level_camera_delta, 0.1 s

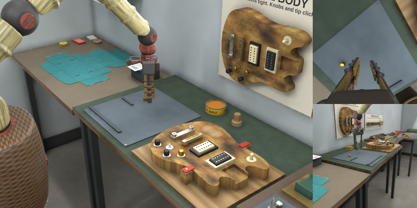R -47 797 1550, 0 100 -1, 2 -1 -100, 34. Base. Camera 1695, -1 47 88, 100 2 0

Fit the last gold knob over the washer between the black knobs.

R488510559501479500500 B500500500
